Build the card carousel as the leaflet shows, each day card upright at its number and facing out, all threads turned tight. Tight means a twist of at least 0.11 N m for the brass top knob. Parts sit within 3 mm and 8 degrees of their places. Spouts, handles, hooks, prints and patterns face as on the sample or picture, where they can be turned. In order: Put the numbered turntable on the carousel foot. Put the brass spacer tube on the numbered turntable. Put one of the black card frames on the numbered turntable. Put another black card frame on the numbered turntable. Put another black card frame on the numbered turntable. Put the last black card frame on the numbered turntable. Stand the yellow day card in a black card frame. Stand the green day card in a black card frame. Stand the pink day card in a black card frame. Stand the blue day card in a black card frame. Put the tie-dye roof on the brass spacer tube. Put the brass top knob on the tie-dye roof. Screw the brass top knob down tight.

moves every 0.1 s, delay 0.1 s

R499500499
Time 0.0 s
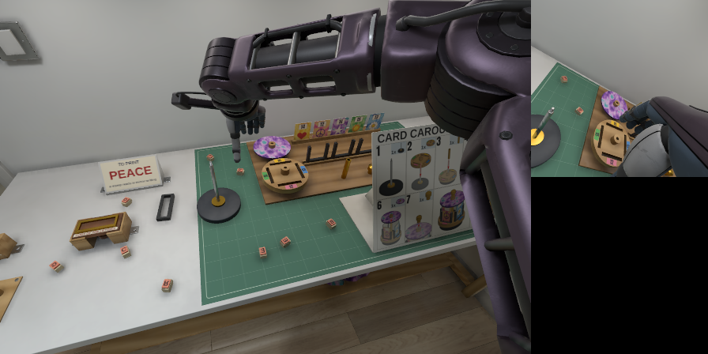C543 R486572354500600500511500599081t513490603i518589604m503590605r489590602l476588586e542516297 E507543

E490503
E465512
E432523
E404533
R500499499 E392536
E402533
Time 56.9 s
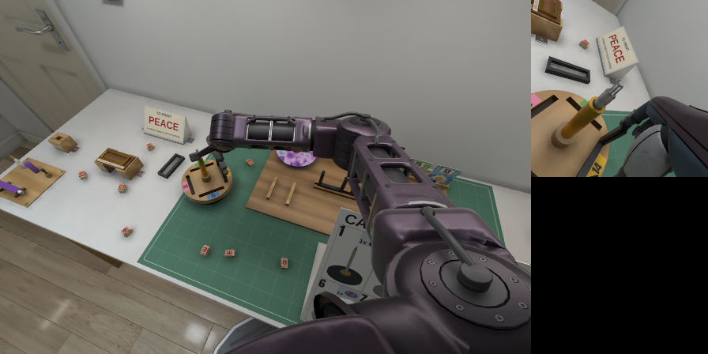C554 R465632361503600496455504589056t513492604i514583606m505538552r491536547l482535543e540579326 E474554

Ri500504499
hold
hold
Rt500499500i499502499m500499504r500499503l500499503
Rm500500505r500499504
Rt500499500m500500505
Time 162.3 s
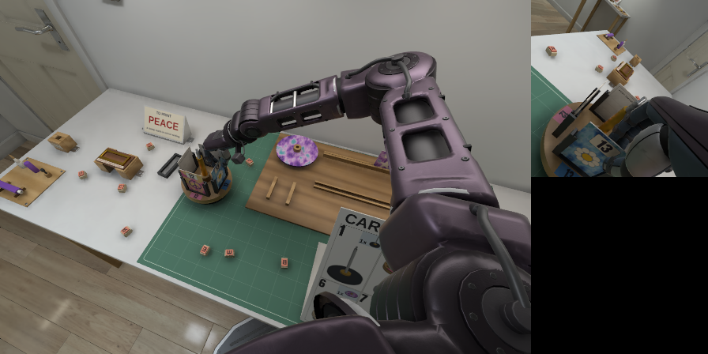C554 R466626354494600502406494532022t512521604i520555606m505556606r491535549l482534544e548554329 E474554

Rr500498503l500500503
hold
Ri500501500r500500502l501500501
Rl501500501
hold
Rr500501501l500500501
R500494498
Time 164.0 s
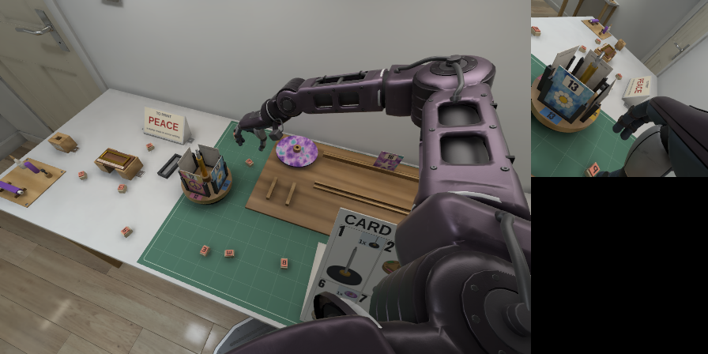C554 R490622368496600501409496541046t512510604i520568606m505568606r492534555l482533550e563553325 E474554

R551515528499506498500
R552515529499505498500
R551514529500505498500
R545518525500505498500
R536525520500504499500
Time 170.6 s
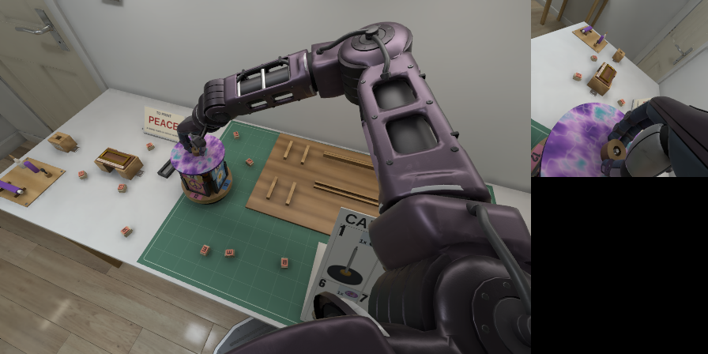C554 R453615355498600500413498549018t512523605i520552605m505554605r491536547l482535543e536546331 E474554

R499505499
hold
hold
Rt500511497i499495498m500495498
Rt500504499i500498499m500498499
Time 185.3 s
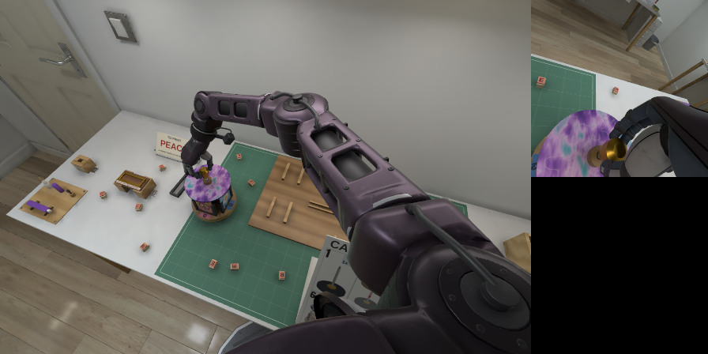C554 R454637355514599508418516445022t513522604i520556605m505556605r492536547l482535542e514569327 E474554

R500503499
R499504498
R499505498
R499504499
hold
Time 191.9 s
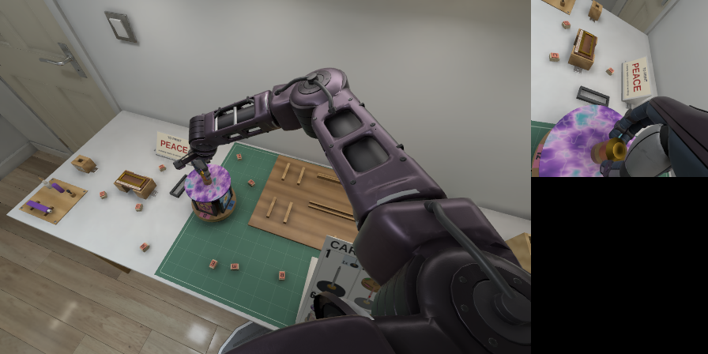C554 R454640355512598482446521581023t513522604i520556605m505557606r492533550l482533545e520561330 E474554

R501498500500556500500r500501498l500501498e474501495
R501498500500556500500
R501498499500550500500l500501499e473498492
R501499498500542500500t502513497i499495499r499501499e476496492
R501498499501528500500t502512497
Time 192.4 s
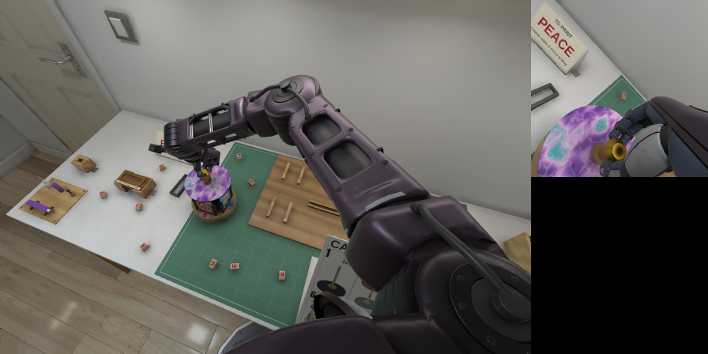C554 R454639355493598480532521592023t512521605i520556605m506557606r492534548l482535543e510563327 E474554

R500498499501513499500
Rr500501499
hold
R500498499500500500500
Rt502508498i500497499m500496499
R500498499500498500500t501502500i500499500m500499500
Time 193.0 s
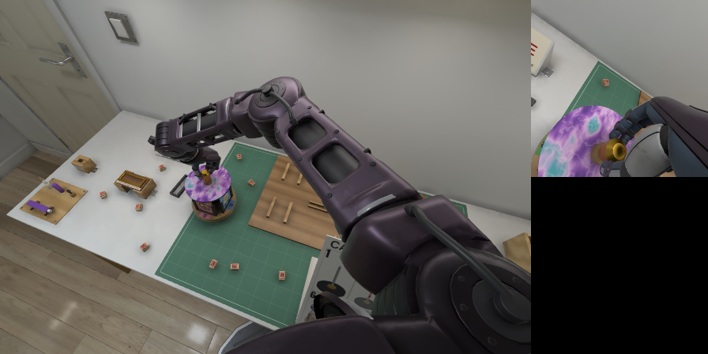C554 R454640355489598483554520582023t512521605i520556606m506557606r492536547l482535543e505562325 E474554

R499499499500493500500t500499500i500501500m500501500
R499499499500483500500t500497500i500503500m500503500e507493503
R499499499500471500500t500496500i500504500m500504500
R499499499499459500500
R498500498499451500500t500499500i500503500r500499501l500500501e522491507
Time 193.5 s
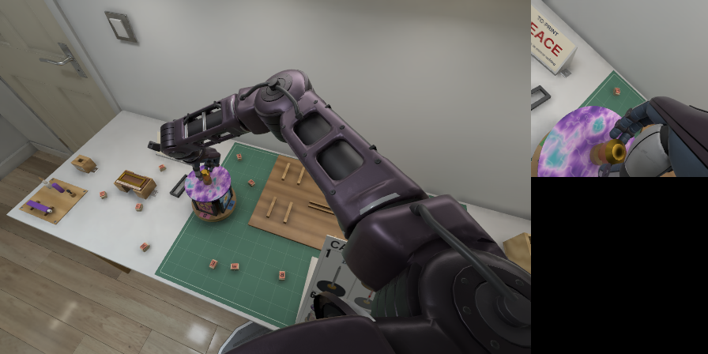C554 R454639356495598480529520593030t512517605i520560606m506561606r492536547l482535543e507560327 E474554

R498500498500446501500r500497503l500498502
R498500497500445501500r500499505l501498505
R498500497500445500500t500501500r500499504l500499503
R498500497500446500500m500500499l500500502e513500503
R499499497500447500500i500499500r500500502l500500501
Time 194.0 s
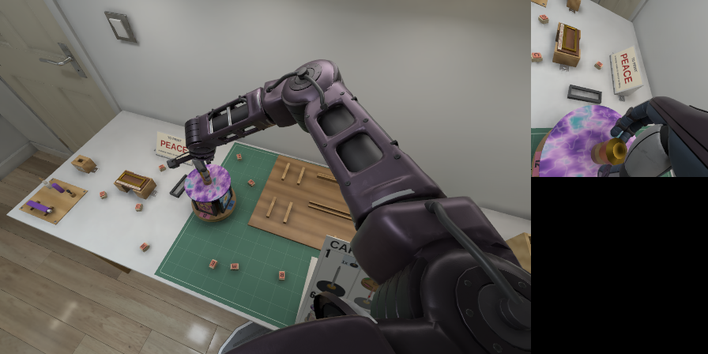C554 R453640355512598483444521580032t512517605i520562606m506562606r492534552l482533547e517558330 E474554

R499499498500448500500r500500502l500500501
R500500497500449500500l500500501
R500500497500450500500r500500502l500500501
R500500497500448500500l500500501
R500500497500446500500l500500501
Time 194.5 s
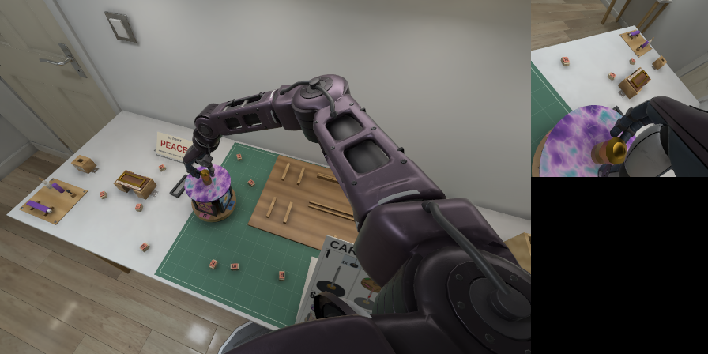C554 R454640355521598498403521510031t513517605i520561606m506562605r492533554l482533548e521563329 E474554

R500500497500450500500r500500501l501499502
R500499497500459500500
R500499497500473500500
hold
hold
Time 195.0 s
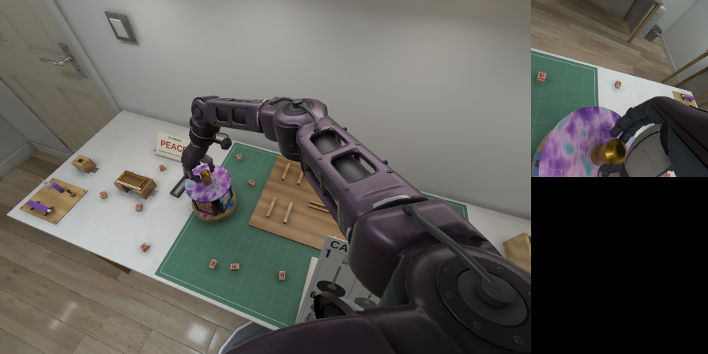C554 R454640355518598511418521447031t513517605i520561606m506562605r492533555l482532550e514571326 E474554

hold
R499499499501502500500t500506500i500494500m500495500
R499499499501506500500
R499500500500516500500t500506500i500494500m500495500e509494504
R499500500500527500500t500503499i499498499m500499500
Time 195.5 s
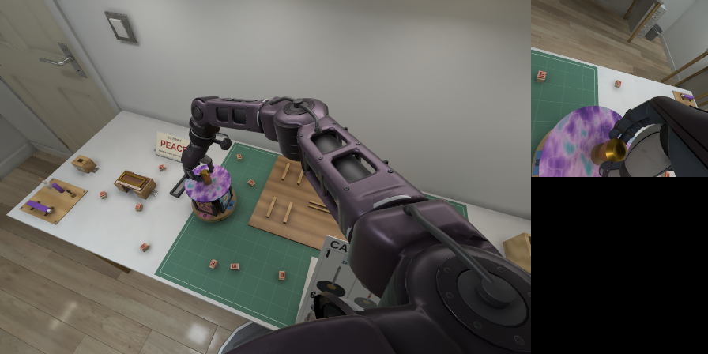C554 R454640355518598511415521451025t512520605i521557606m506558605r492533555l482532550e514571326 E474554

R500499501500540500500t501509498i499496499m500497499r500500499l500500499
R500499501501549500500t502514496i499493498m499495498r500500497l500500498
R499499501501552500500t502517495i499491497m499493497l501500498e512476506
R499499500500551500500t502515495l501500498
R499499500500550500500t502515496i498490498m500492498r500500498l501500498
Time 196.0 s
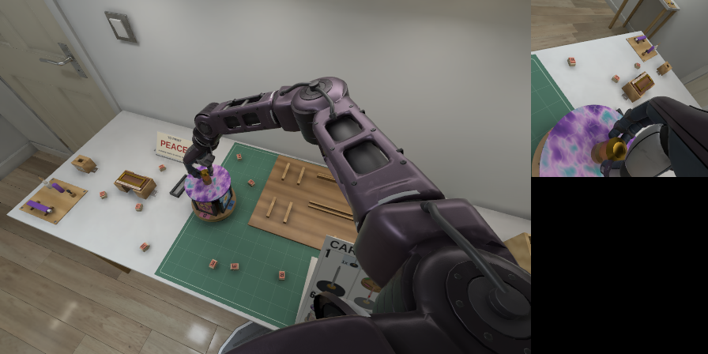C554 R454640355521598496404522519022t512522604i521556605m505558605r492533553l483532548e521564329 E474554

R499499500500550500500r500500498l500500498e497488500
R500499500500552500500m500493498r500500498l500500498
R501499500500554500500
R501499500501556500500i498491497r500500498l500500498e484500497
R501499500501556500500
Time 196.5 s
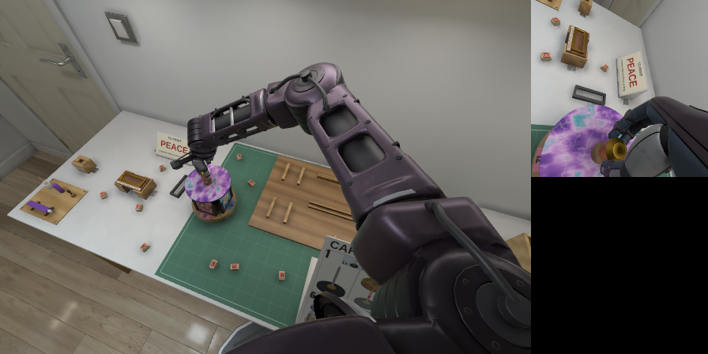C554 R454640355511598481453522585022t512522605i521556606m505557605r492533551l482533546e519559330 E474554

R501498500501556500500
R501498500500556500500t502516496r500501498l500501499e474507493
R501498499500550500500e474502492
R501498499500541500500
R501498499501527500500
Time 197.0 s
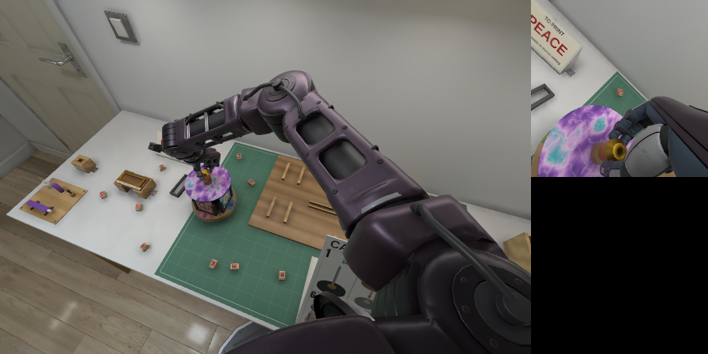C554 R454640355491598481543521588022t512521605i520556605m505557605r492534548l482534544e507561326 E474554

R500498499500514500500r499501499l500501499
R500498499
R500498499500500500500
hold
Rt503517495r500502500l500501500
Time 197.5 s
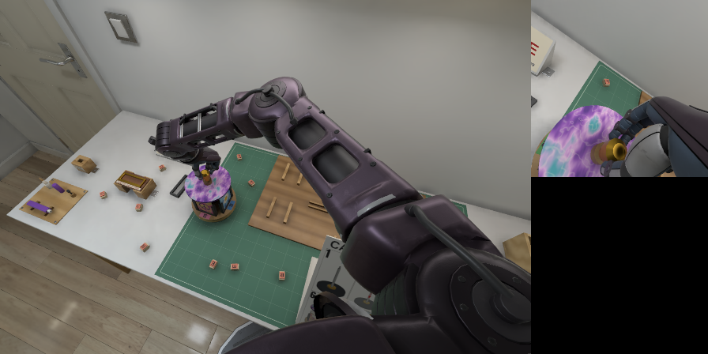C554 R454640355489598482553521582022t512521605i520556605m505557605r491536547l482535543e505562325 E474554

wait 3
R500497499
hold
hold
R500498499500498500500t502512497i499494498m500496498
R500498499500494500500t500503500i500498500m500499500
R500498500500484500500t500499500i500501500m500501500
R499498500500473500500t500497500i500503500m500503500e511492505
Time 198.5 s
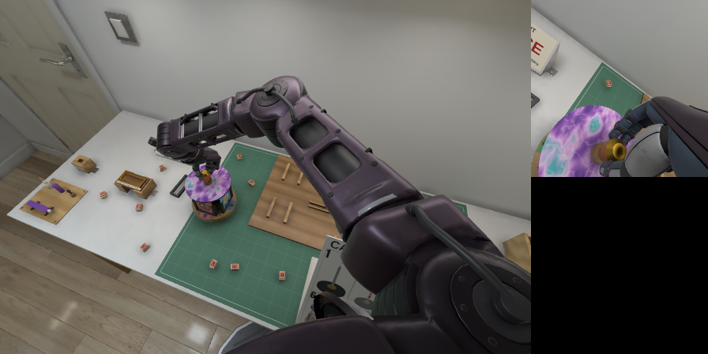C554 R454640355490598482548521585024t512520605i520556606m505557605r491537547l481535543e505562326 E474554

R499499499500460500500t500496500i500505500m500505500
R499500498500452500500i500504500m500503500
R499500497499446500500m500501500e524493507
R498500497499446500500i500501500r500498502l501498502
R498499497500445500500t500501499r500499503l500499502e519494504
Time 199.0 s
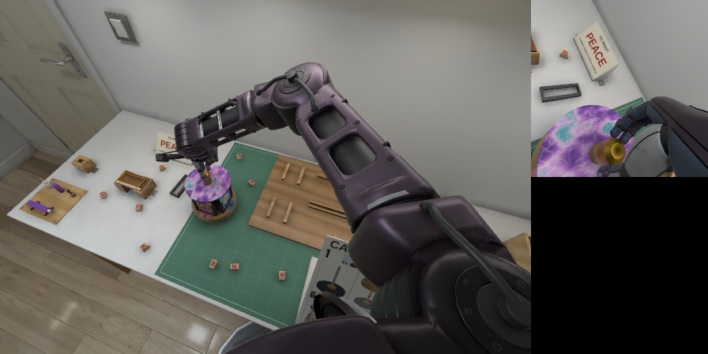C554 R454639355505598479478521595032t512516605i520561606m505561605r491537547l481535543e514558329 E474554

R498500497500446501500r500498505l500498505
R499499497500447501500r500499503l500499503
R499500498500449500500r500500502
R499499498500450500500r500500502l501500501
R499500497500449500500l501500501
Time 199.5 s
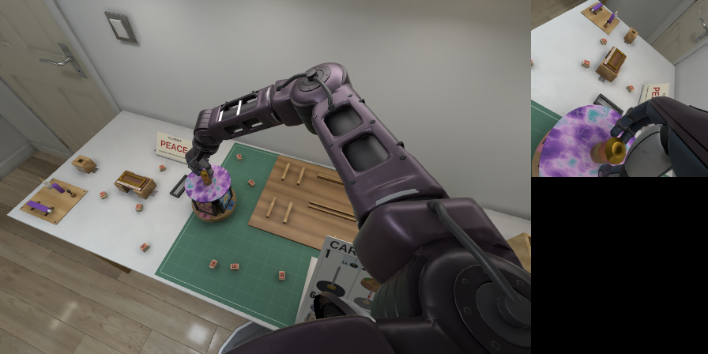C554 R453640355520598492409521535031t513517604i520561606m505561605r492535552l482533547e521561330 E474554

R500500497500448500500l500500501
R501500497500446500500r500500502l500500501
R500500497500450500500l500500501
R500500496500457501500l501500501
R500500497500472500500
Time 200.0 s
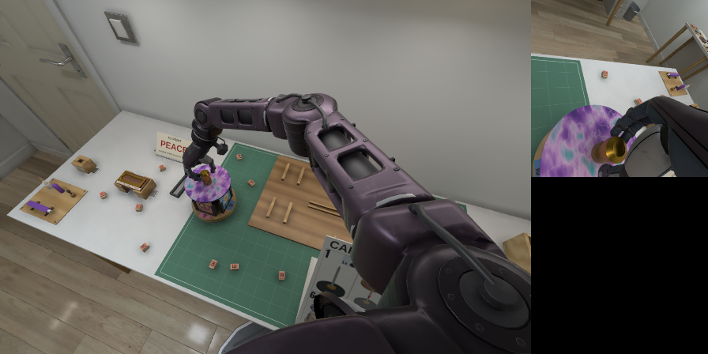C554 R454640355520598507410521462031t513517604i520561606m505561605r492534555l482533549e517570327 E474554

R500499498501486500500l500500501
R500499499l500500501
hold
Rr500499500
hold
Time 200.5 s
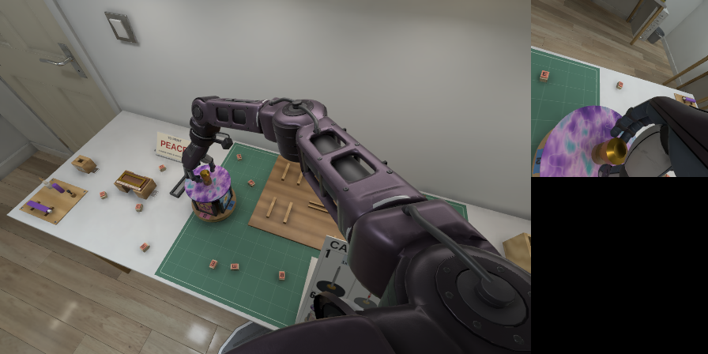C554 R454640355518598511418521447031t513517604i520561606m505561605r492534555l482533550e513572326 E474554

hold
R499500499
hold
R499501498
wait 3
R500499499500502500500t500504500i500494500m500495500
R499498499500506500500e504495502
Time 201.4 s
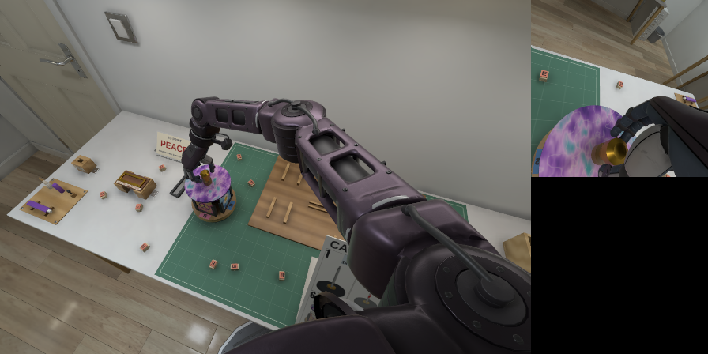C554 R454640355518598511418521447031t513517604i520561606m505561605r492533555l482533550e513572326 E474554

R499498499500516500500t500504500i500494500m500495500
R499499500500526500500t500499500i500498500m500499500
R500499500500539500500t501506499i499496499m500498499l500500499
R500499501500548500500t502512497i499494498m500495498r500500498l500500498e518482508
R499499500500550500500t502515496i498492497m500493497l501500498
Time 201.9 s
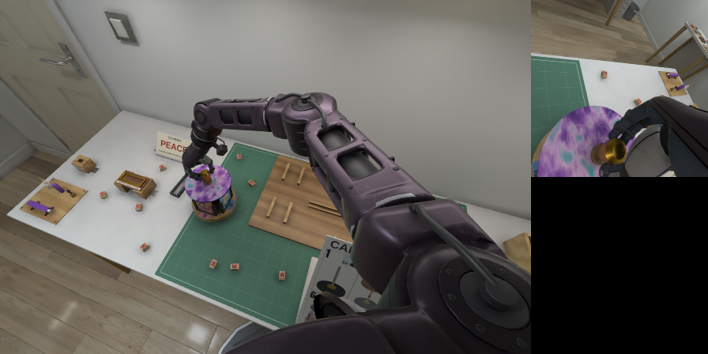C554 R454640355521598503403521485024t512520604i521556606m505558605r492533555l482533550e520567329 E474554

R499499500500550500500r500500497l501500498
R500499500500549500500t502514497i498491498m500492498l501501498e500479502
R500498500500549500500r500500498e497488501
R500498500500550500500r500500498l500500498
R500499500501553500500t501509498i499493498m500494498r500500498l500500498
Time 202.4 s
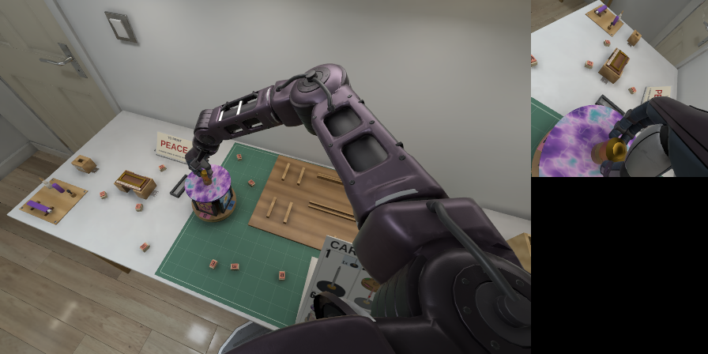C554 R454640355518598488419522554023t512521604i520556606m505557605r492533552l483534547e521559330 E474554

R500499500501554500500t502510498r500500498
R501499500500554500500r500500498l500500498e481502496
R501498500500555500500m500495498r500501498
R501498500500554500500t502512497i499493498m500494498l500501498
R501499499501549500500t501511497i499494498m500495498e477505493
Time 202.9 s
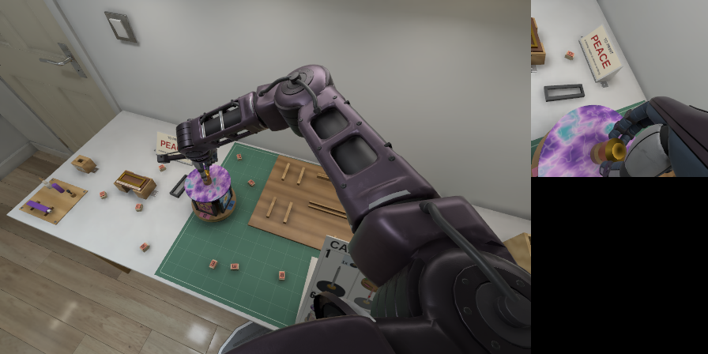C554 R454640355502598479492521597023t513520605i520556606m505556605r492534549l482534544e514560328 E474554

R501498499501541500500t502512497i499493498r500501499
R500498499500527499500t502514496m500494497
R500498499500513500500t502513497i499494499m500495498l500501500
Rt502512497r499501499
Rt503513497i499493498m500494498
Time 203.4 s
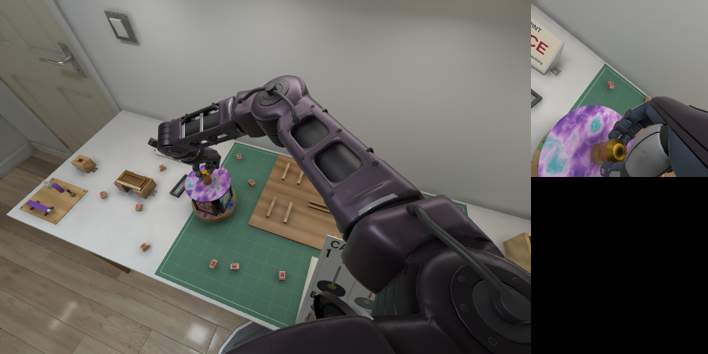C554 R454640356490598481547521585023t512521604i520555605m505557605r492535547l482535543e506562326 E474554

Rt503511497i499494498m500495498
Rt502508498i499496499m500497499
R499498499500497500500t500502500i500499500m500499500e499495500
R499498499500493500500t500499500i500502500m500501500
R498499499500483500500t500497500i500504500m500504500
R498499499500472500500t500497500i500504500m500504500
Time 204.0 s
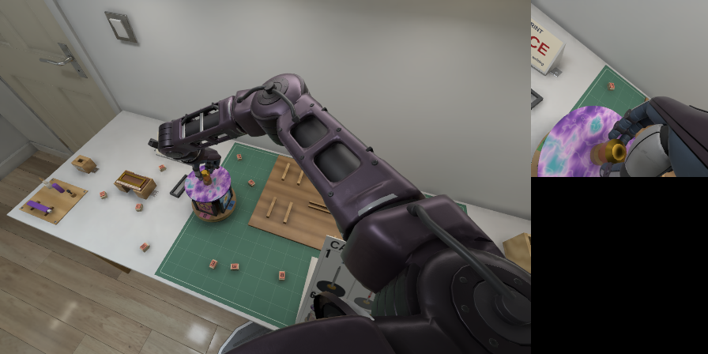C554 R454640356491598482544521587025t512519605i521556606m505557605r491536547l481535543e506561326 E474554

R498500498500459500500
R499500498500451500500t500499500i500503500m500501500r500499503l500500501e522491507
R499500498499446500500t501500500l501498503
R499499498499445500500t501501500i499501500r501499506l501498505
R498499497500446500500l500499503
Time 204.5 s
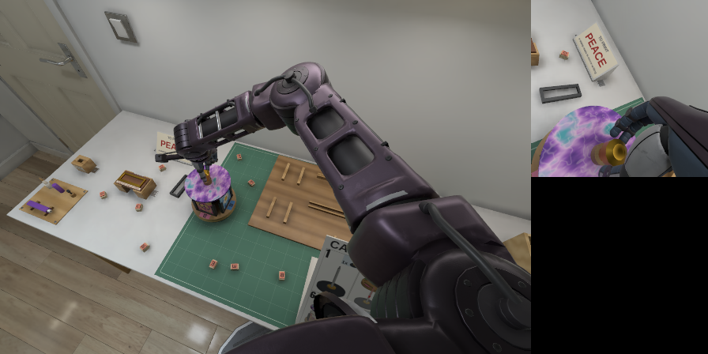C554 R453640355505598480479521595032t512517604i521561606m505561605r491535549l482535544e514558329 E474554

R498499497500446500500r500500502e515500502
R499499497500447500500r500500502l500500501
R499499498500448500500r500499503l501499503
R500500497500450500500r500500502l500500501
R500501497500450500500r500500501l500500501
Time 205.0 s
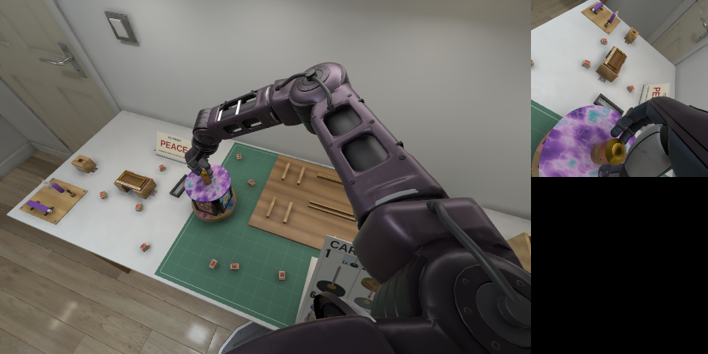C554 R453639355520598491412522543031t512517605i520561606m505561605r492534554l482533548e521560330 E474554

R501500497500448500500l500500501
R500500497500446500500
R500500497500450501500
R500500497500458501500
R500499497500474500500
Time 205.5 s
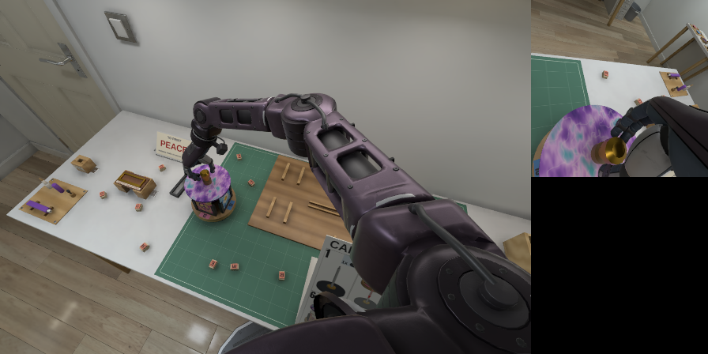C554 R454640355520598508410521461031t512517605i520561606m505561605r492534555l482533550e516571327 E474554

R500499498501488500500
R500499499501497500500
hold
hold
R499499499500502499500t500505500i500494500m500495500e499496500
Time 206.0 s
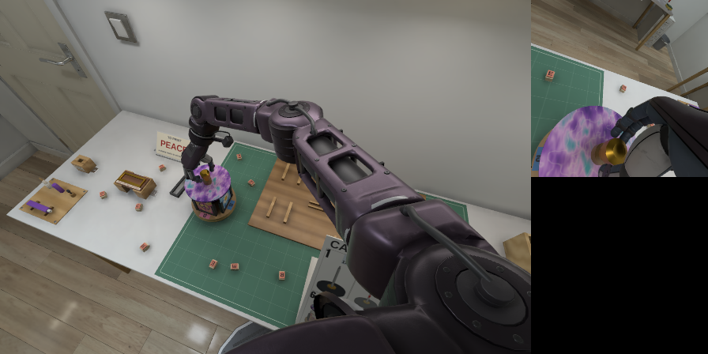C554 R454640355516598512422520441031t512517605i520561606m505561605r492534555l482533550e511572325 E474554

R499499499500506499500e501495502
R499499499500516500500t500505500i500494500m500495500
R499500500501527500500t500502499i500498499m500499499
R500499501501540500500t501509498i499496499m500497499r500500499l500500499
R500499501501549500500t502514496i499493498m500494498r500500497l501500498e523483508
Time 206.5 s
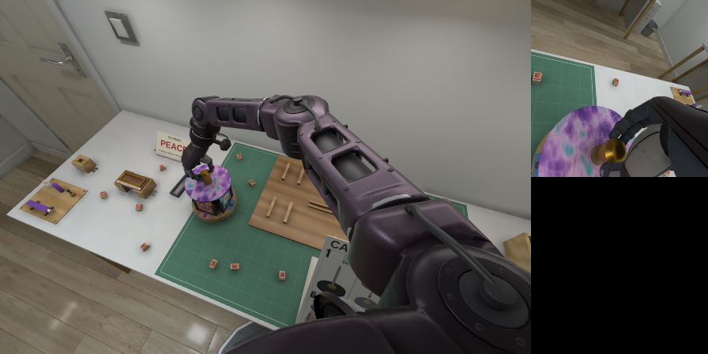C554 R454640355519598509412521458025t512520605i520557606m506557606r492534555l482533550e515570327 E474554

R499499500500552501500t503515496i499492498m499493498
R499499500500552501500i499491497l501500498
R499499500500551500500m499493497r500500498l500500498
R499499500500551500500r500500498
R500499500500552500500r500500498l500500498e493491500
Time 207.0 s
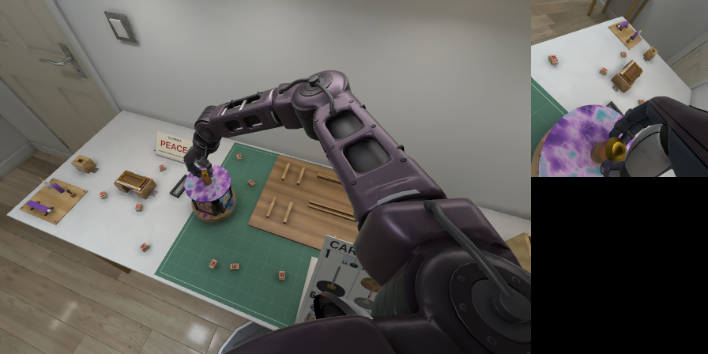C554 R453640355520598492409521537022t512522604i520557605m505557605r492534552l483533547e521561330 E474554

R500498500500553500500
R500498500500555500500t502514496r500500498l500501498
R500498500501556500500
R500498500501556500500e478502494
R501498500501555500500i498492498r500501498l500501499
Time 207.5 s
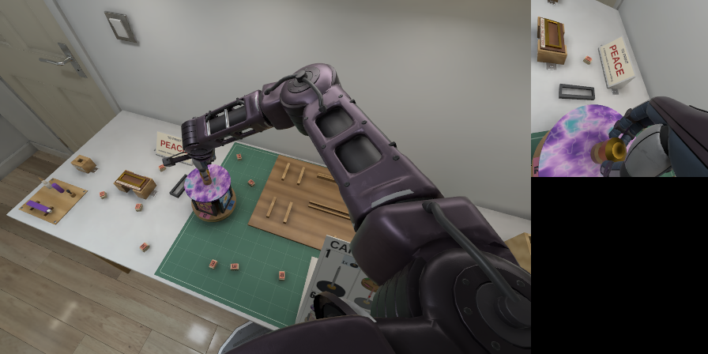C554 R454640355506598480473521594022t512521604i520556605m505557605r492534549l482534544e516559329 E474554

R501498500500550500500
R500498500500542500500e478503493
R500498499500529500500
Rt503515496i499493498r499501499l500500499
hold
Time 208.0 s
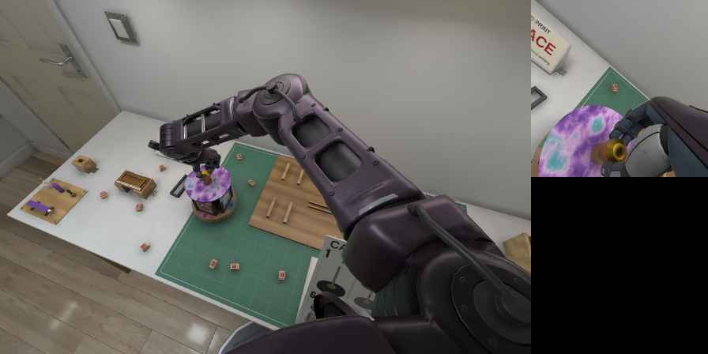C554 R454640356491598482544521587022t511521604i520556605m504556604r492535547l482535543e506561326 E474554

hold
R499498499500498500500t503511498i499495499m500496499
R499498500500494500500t501503500i500498500m500499500
R499498500500484500500t500499500i500501500m500501500
R499499499500473500500t500497500i500503500m500503500
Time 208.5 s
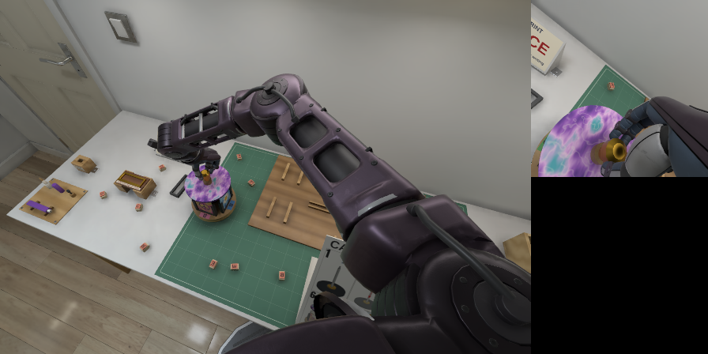C554 R454640356491598482544520587023t511521604i520556605m504557605r491535547l482535543e506561326 E474554

R498499499499461500500e518491506
R499500498499452500500
R499500498499447500500
R499500497500446500500e522495505
R498499497500446501500i500501500r501498502l501499502
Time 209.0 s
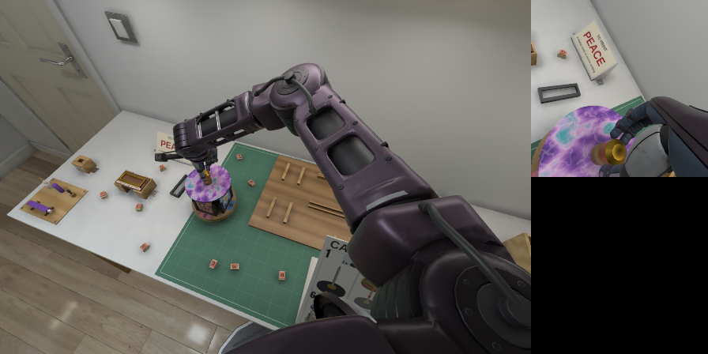C554 R454640356505598479481521596029t512518604i520559605m504560605r491535547l482535543e514559329 E474554

R498499497500445500500t501500500m501501500r500499505l501498504
R499500497500447500500i500501500r500499504l500499503
R499499498500449500500r500500503l500499505
R500500498500451500500i500501500m500501500r500501503
R500500497500450500500r500501503
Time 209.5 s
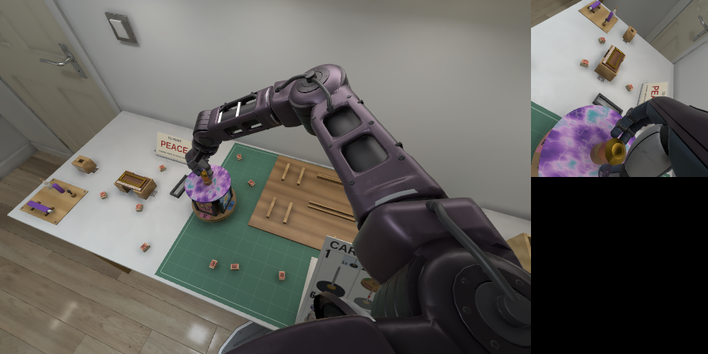C554 R453640355519598490413522545030t512518604i520560605m505561605r492534551l482533547e521560330 E474554

R500500497500449500500
R500500497500446500500r500500502l500500501
R500500497500450500500
R500500496500457500500
R500499497500472500500r500499501
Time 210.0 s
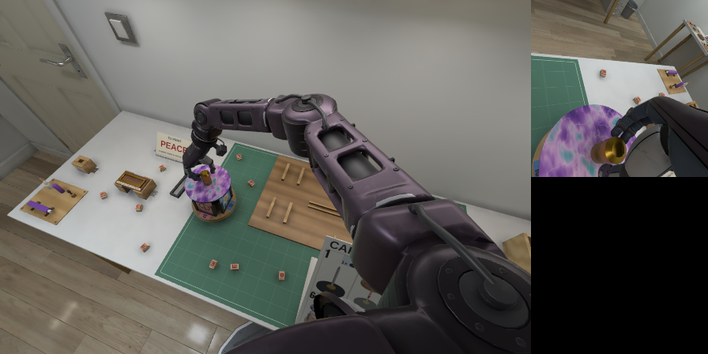C554 R454640355520598507409521464031t512518604i520561605m505561605r492535555l482533550e516571327 E474554

R500499498500486500500
hold
hold
Rt500501500i500498500m500499500
R499499499501503500500t500505500i500495500m500495500
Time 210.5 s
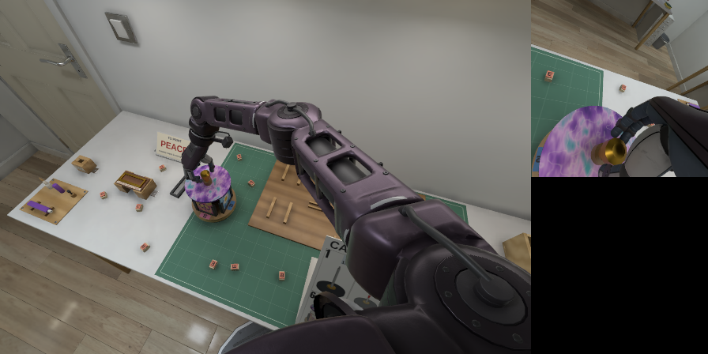C554 R454640355517598512421521442031t512517604i520561605m505561605r492534556l482533550e511572325 E474554

R499499499501506500500i500495500
R500499499500516500500t500505500i500495500m500495500e513494506
R499499499500527500500t500503500i500498500m500499500
R499499500500540500500t502509498i500496499m500498499r500500498l501500499
R499499501501548500500t503514496i499494498m500495498l501500498
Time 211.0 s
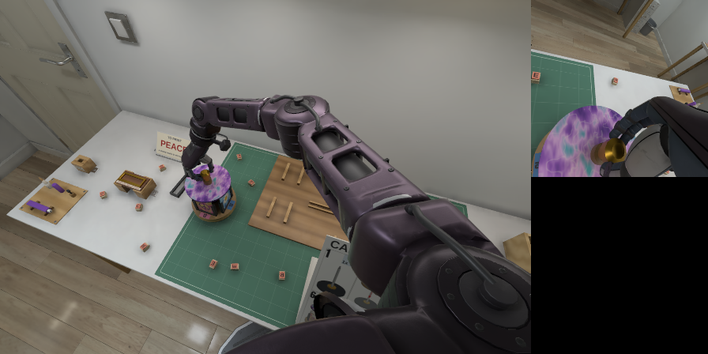C554 R454640355519598509411521459025t511520605i520557606m505557605r492534556l482533550e515570327 E474554

R499500501501552500500t503516496i499493498m500494498r500500497e515477506
R499499500500552500500t502516496i499491498m500492498l501500498
R499499500500551501500t502515496r500500498l501500498e501479503
R499499500500551500500r500500498
R500499500500552500500r500500498l500500498
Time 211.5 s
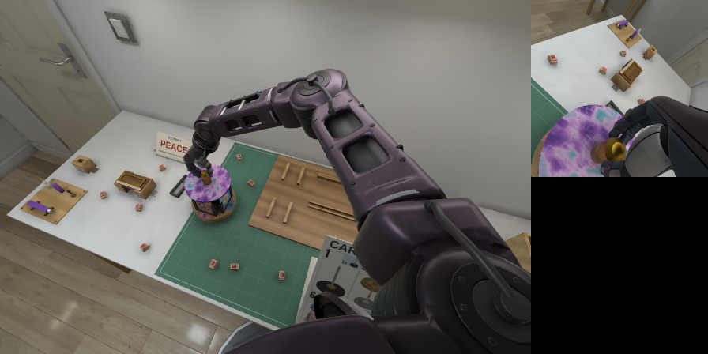C554 R453640355520598492410522537022t512522605i521556606m505557605r492534552l483533547e521561330 E474554

R500499500500554500500
R500499500500555500500r500500498l500500498
R500499500501556500500
R500499500501556500500r500500498l500501498
R501499500500556500500e475502493
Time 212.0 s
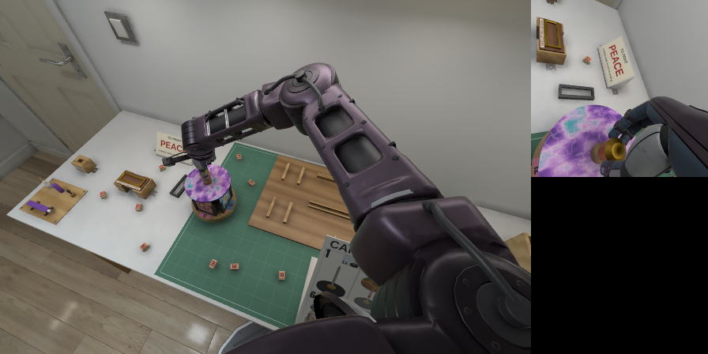C554 R453640355506598480473521594022t512521605i521556606m506556605r492533550l482533545e516559329 E474554

R501498499500551500500
R500498499500542499500t504516496r500501499l500501499
R500498499500529499500
hold
hold
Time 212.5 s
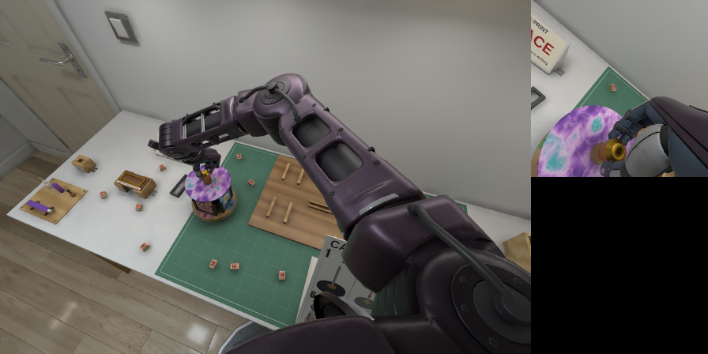C554 R454640356491598482545520587022t512521605i521556606m505556605r492534548l482534543e506562326 E474554

Ri498493498r499501500l500501500
R499499499500499500500t502508498i499496499m500497499r500501500
R499499499500495500500t500499500i501500500m500501500r500499500l500499500
R498499500499484501500t500498500i501502500m500503500r500499500l500499500e507493503
R498499500499473500500t500496500i500504500m500504500
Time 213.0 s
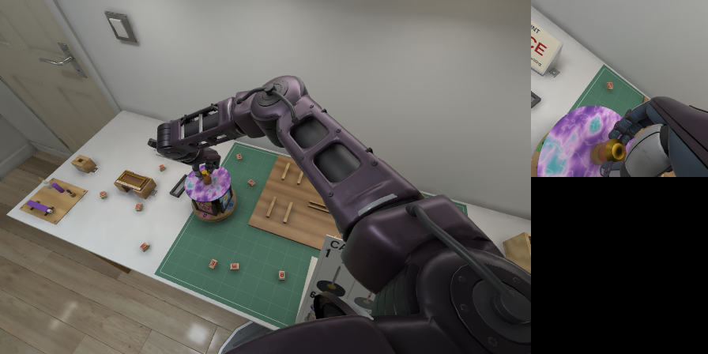C554 R454640356491598482546520587024t512520605i521556606m505557605r492535548l482535543e506562326 E474554

R498499499499461500500t500496500i500505500m500504500
R499499498499452500500
R499499497499447500500t500499500m500501500r500500501l500500501e523495507
R498500497500447500500t501501500i499501500r500500503l501498502
R498500497500446501500r500499503l501499504e518496504
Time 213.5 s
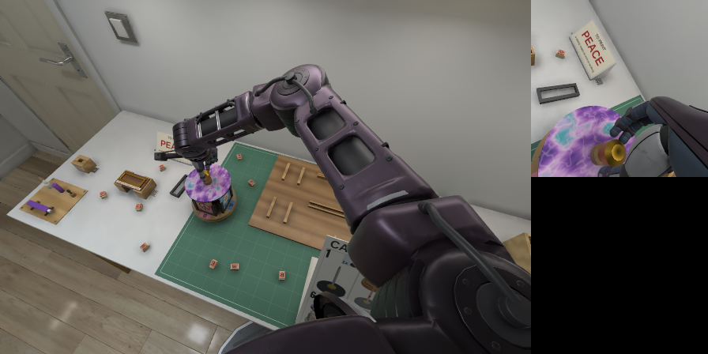C554 R454640356505598479483521596033t512516605i521561606m505561605r492534548l482534543e514559329 E474554

R498500497500446501500r500500505
R499499498500447500500t500501500l500500502
R499499498500449500500l500500501
R500499498500450500500r500500502l500500501
R500500497500451500500l500500501
